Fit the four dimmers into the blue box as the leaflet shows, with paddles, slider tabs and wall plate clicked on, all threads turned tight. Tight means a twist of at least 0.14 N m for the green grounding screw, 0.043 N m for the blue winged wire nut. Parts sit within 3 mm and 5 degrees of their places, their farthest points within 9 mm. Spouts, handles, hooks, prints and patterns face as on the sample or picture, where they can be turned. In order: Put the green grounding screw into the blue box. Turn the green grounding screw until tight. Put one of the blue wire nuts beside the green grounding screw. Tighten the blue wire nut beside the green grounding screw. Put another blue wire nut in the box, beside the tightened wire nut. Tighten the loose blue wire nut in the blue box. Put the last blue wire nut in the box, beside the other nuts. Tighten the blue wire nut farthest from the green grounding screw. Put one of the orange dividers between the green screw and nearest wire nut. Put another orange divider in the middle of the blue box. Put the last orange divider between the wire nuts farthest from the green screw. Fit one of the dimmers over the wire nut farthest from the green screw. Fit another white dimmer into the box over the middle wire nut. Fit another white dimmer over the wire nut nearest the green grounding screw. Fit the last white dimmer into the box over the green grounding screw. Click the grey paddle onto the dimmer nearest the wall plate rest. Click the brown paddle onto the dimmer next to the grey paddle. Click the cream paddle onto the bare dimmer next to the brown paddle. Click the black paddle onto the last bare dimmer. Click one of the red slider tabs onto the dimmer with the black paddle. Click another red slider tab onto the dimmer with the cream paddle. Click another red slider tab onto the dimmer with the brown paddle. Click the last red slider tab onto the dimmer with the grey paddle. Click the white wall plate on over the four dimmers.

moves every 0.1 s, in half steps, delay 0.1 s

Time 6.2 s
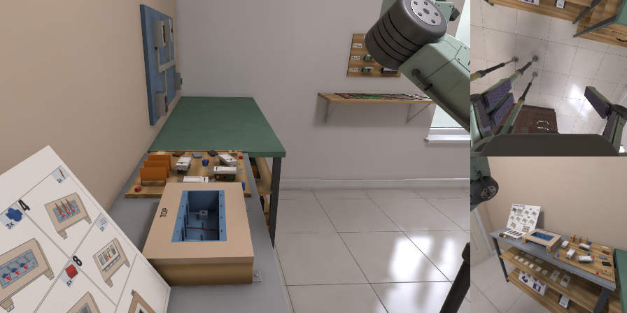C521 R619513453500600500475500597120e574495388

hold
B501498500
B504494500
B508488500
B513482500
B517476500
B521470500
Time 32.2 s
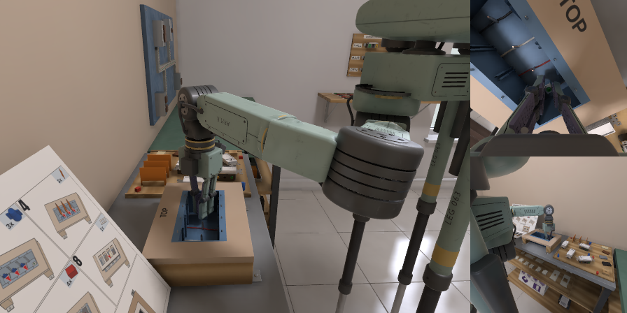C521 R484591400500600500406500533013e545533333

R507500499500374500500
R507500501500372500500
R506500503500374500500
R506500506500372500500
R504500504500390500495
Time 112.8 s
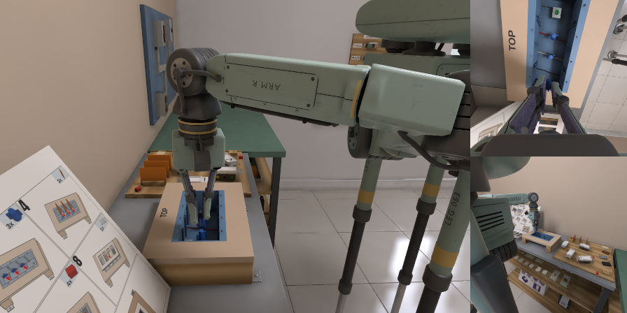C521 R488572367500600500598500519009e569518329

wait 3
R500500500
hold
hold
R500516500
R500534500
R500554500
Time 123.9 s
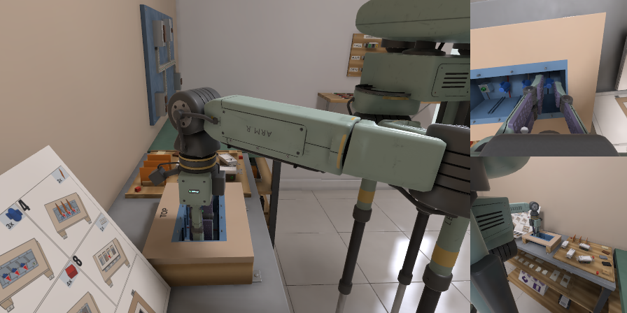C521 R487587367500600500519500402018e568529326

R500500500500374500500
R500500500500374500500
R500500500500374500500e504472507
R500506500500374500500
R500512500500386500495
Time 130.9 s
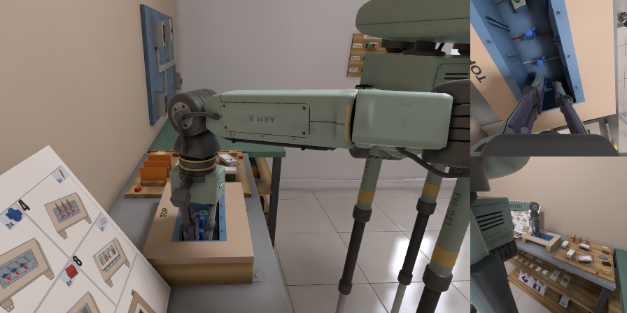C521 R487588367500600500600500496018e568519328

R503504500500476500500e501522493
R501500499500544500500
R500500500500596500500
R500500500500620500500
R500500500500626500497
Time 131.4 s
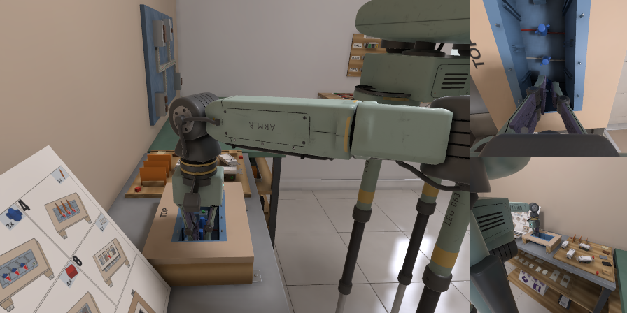C521 R487589367500600500597500475009e568526327

R500500500500626500500
R500500500500630500500
R500500500500628500500
R500500500500628500500
R500500500500628500500
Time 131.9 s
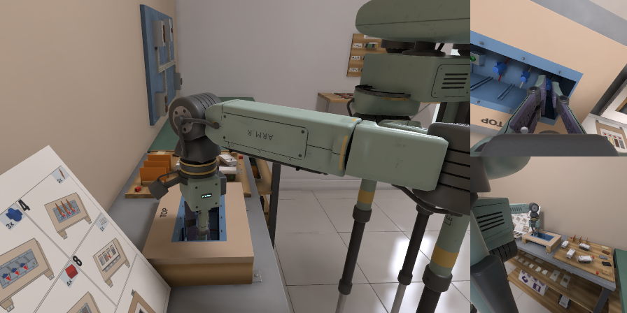C521 R487589367500600500520500402009e568532325

R500502500500626500500e492534497
R499502501500628500500
R499502501500628500500
R499502501500630500500
R499502501500620500500
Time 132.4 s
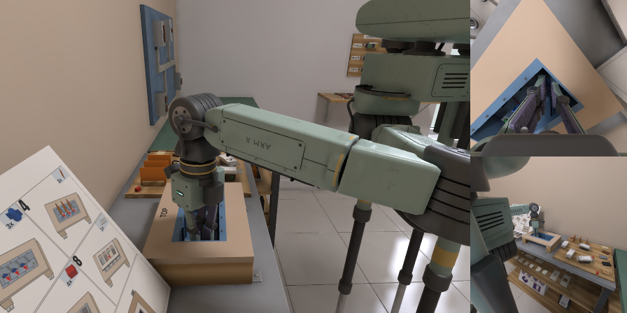C521 R487589367500600500421500439009e566539324

R500502500500578500500
hold
R500500500500506500500
hold
hold
R500500500500510500500
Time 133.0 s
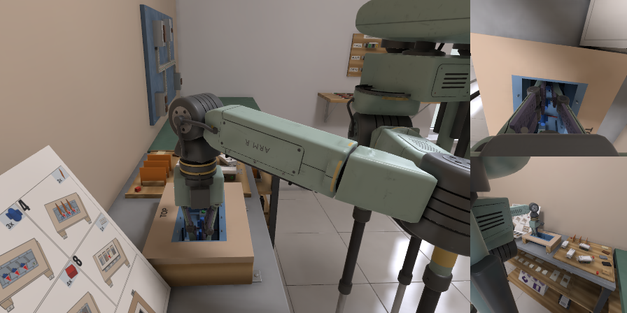C521 R487589367500600500402500481009e566540324

R500500500500522500500
R500500500500528500500
R500500500500528500500
R499500501500528500500
R499500501500528500500
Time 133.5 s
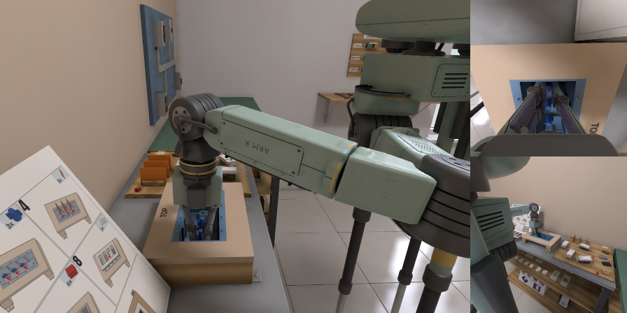C521 R487589367500600500400500500009e566541324

R500500500500498500500
hold
hold
hold
hold
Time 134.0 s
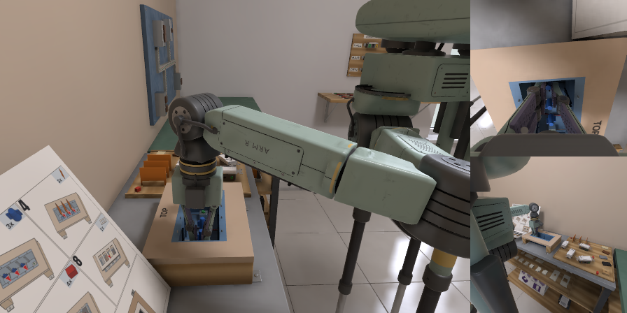C521 R487589367500600500400500501009e566541324

R500500500500500500508
hold
hold
hold
hold
R500484500
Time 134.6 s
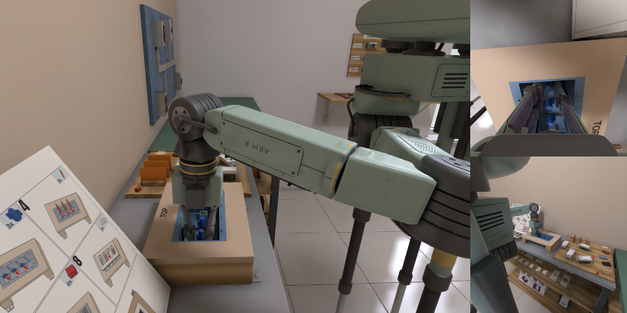C521 R487589367500600500400500501017e566541324

R500464500
R500444500500502500500e499450507
R497432503500504500497e501430510
R489438520500514500500e483442514
R474450545500526500500
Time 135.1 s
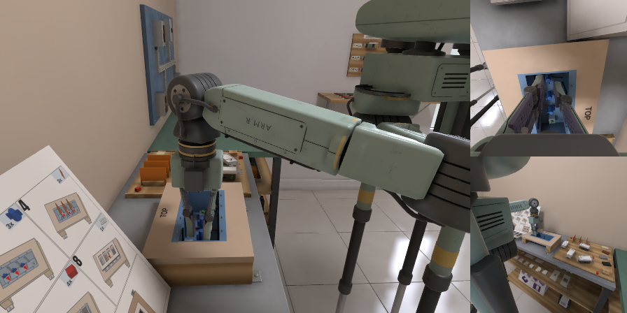C521 R487578367500600500400500503015e565530326

R456466575500542500500
R444474594500556500500
R437478610500566500500
R437482613500568500500
R436488611500568500500
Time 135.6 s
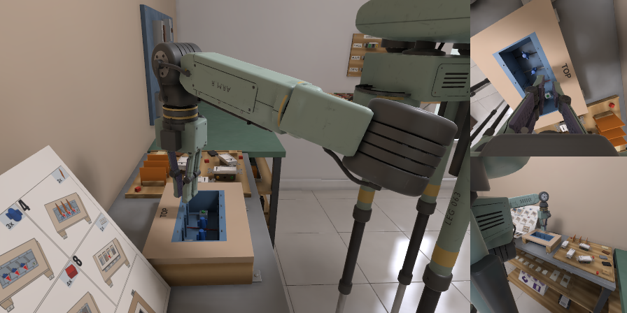C521 R474569389500600500411500546014e541526336

R436492611500570500500
R436496614501572501500e410476580
R434500613501572501500e420474584
R434502613500570503500e420490590
R436508611500564503500
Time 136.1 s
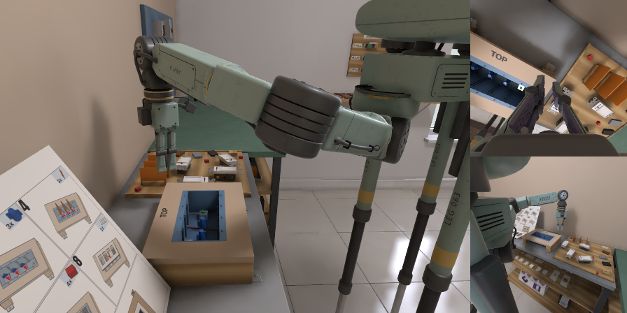C521 R458568418501600500455501590014e517523357

R440516601501556501500
R448524587501546501500
R467530555501528501500
R483534525
R493526504
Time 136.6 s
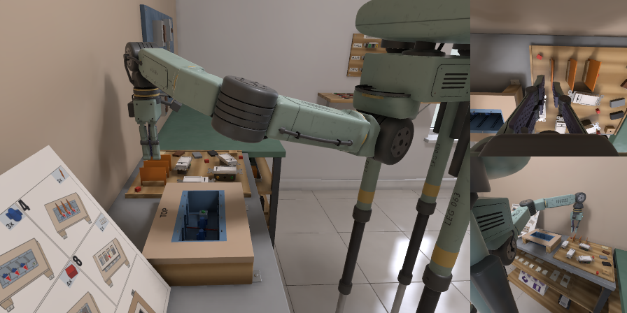C521 R446572439501600500493500600014e506526373

R499516499
R501508499
hold
hold
hold
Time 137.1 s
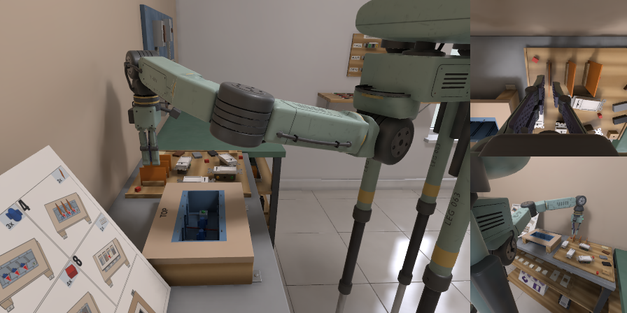C521 R445576439500600500493500600014e505528373

hold
R499518501
R499534501
R499540501
R500530500
R501516501
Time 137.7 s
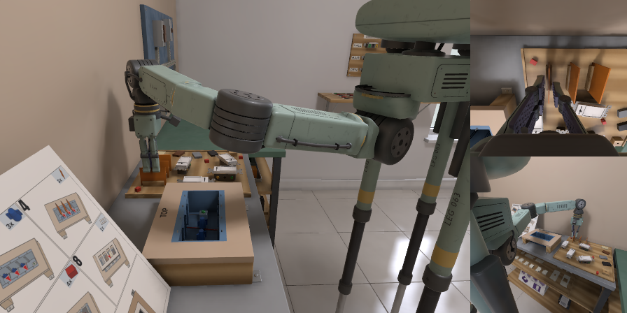C521 R445583440500600500493500600014e505532373

hold
R500500500
R500500500499500501486
hold
R500500500500500500500
hold
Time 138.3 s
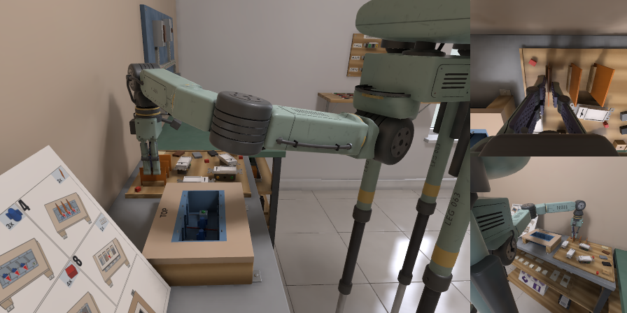C521 R445584440500600500493500600004e505532373

hold
hold
R501478499
R504456496
R519438479
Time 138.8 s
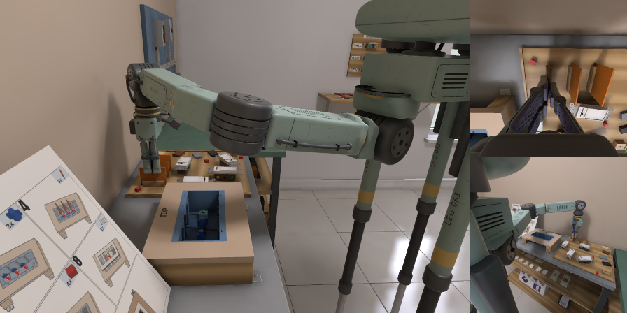C521 R445581440500600500493500600001e505530372

R538436456
R563440430
R578450414
R587460403
R590468400
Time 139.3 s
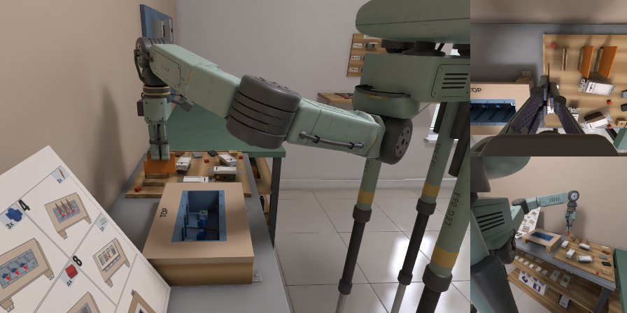C521 R457567427499600500493500600001e515524360

R590478400e598488414
R591486402e609476423
R583496410e607484434
R571506421
R544522451
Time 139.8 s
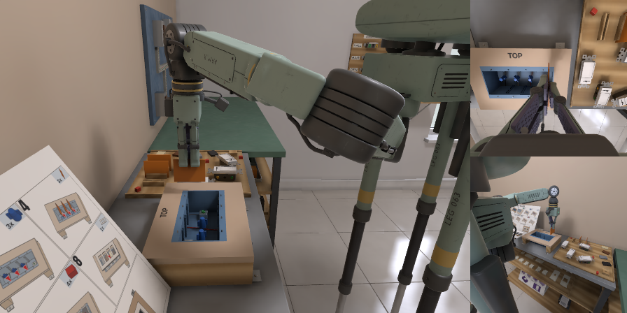C521 R481562400499600500493500600001e545521336

R520528478
R506524494
R500512500
R500506500
hold
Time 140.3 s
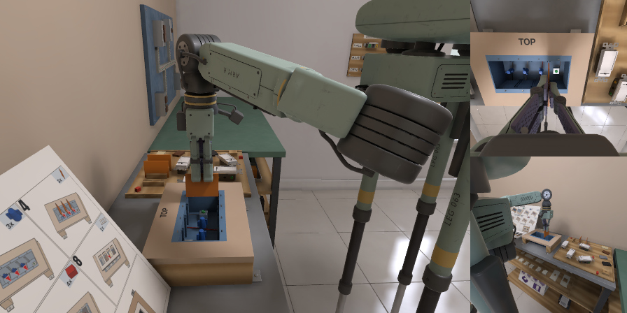C521 R485567396500600500493500600001e548524333

hold
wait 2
R500508500
R500516500
R500518500
R500514500
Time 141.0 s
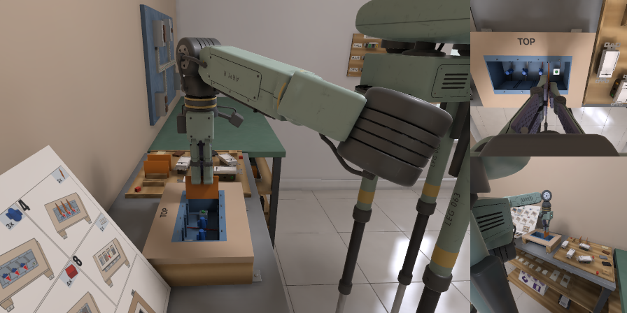C521 R485569396500600500493500600001e548525333

R500508500
hold
R500502500
hold
R500504500
R500512500
R500518500
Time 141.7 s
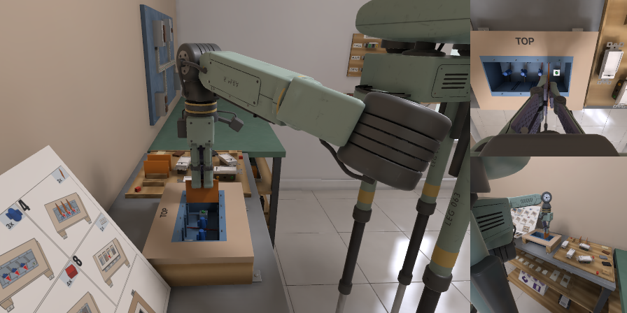C521 R485571396500600500493500600001e548526333

R500516500
hold
hold
hold
R500520500
R500536500
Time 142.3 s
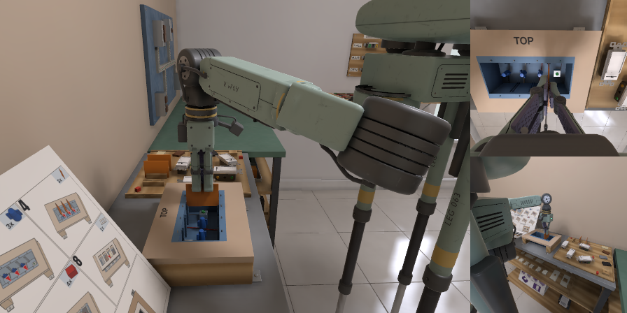C521 R485573396500600500493500600001e548527332

R500550500
R500554500
R500550500
R500540500
R500524500
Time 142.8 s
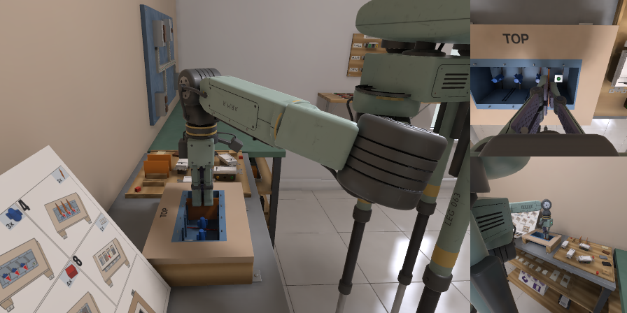C521 R485584396500600500493500600001e548532331

R500512500
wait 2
R500506500
R500502500500500500510
R500502500500500500508
hold
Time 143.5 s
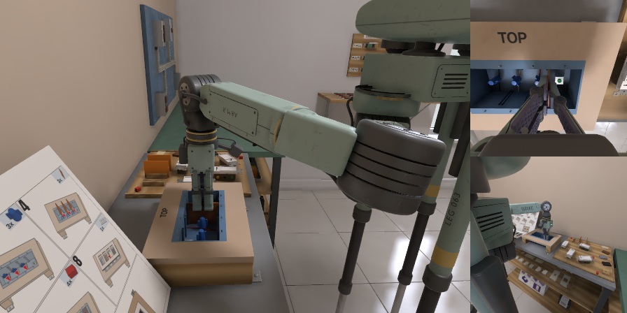C521 R485585396500600500493500600008e548533331

hold
R500494500
R500476500
R499458501
R493450510
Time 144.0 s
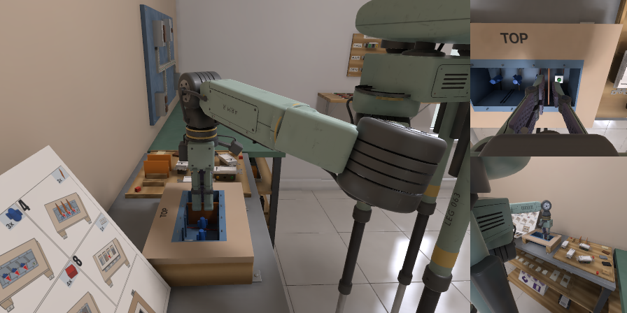C521 R485582396500600500493500600014e548532331

R481452524
R460460553
R440466582
R424476603
R419480611
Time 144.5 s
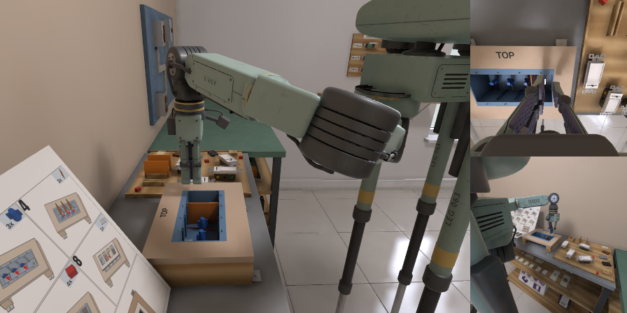C521 R476571408500600500493500600014e538525339

R420488613
R419492614
R416498614
R416504611
R426512601
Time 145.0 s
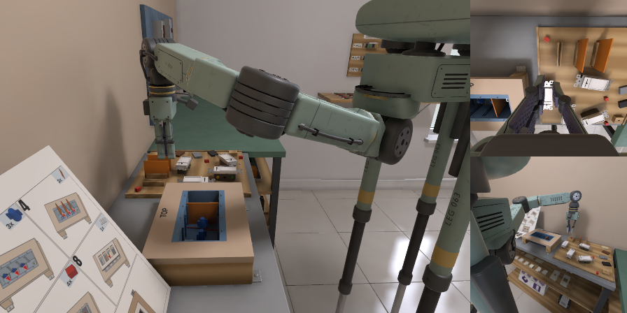C521 R453569439501600500493500600014e509522370

R437522587
R459530552
R479534524
R493526504
R499514501
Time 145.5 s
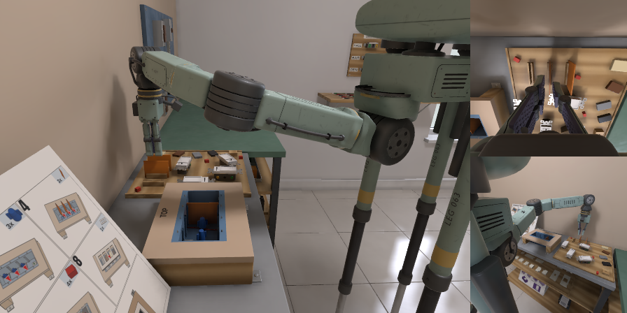C521 R444575452500600500493500600014e502525383

R500506500
hold
hold
hold
hold
R500518500
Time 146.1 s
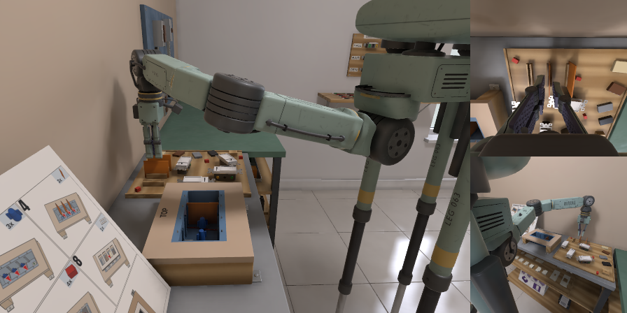C521 R444576452500600500493500600014e502526383

R501536501
R501540501
R500530500
R500516500
hold
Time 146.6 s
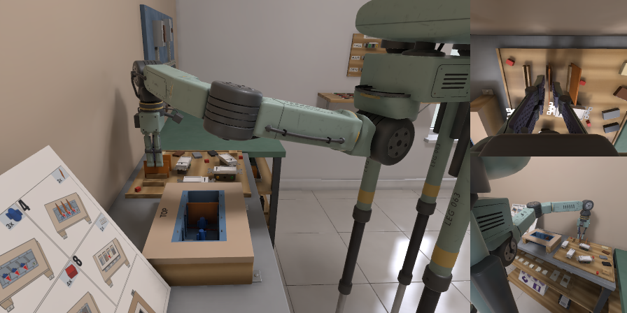C521 R444583452500600500493500600014e501529382

hold
R500498500500500500486
hold
hold
hold
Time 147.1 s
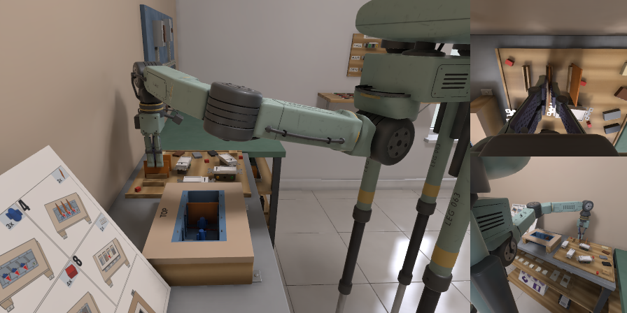C521 R444583452500600500493500600003e501529382

hold
hold
hold
hold
hold
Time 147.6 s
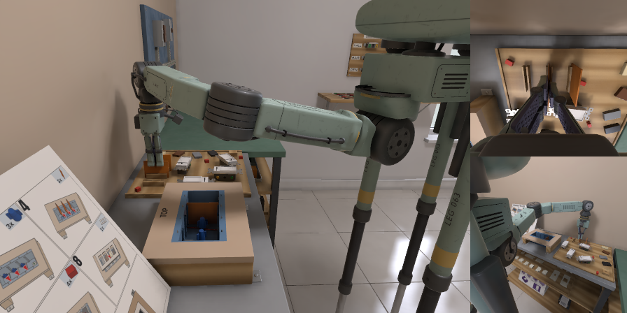C521 R444583452500600500493500600001e501529382

hold
R500482500
R503462497
R511450483
R523448461
R541452431
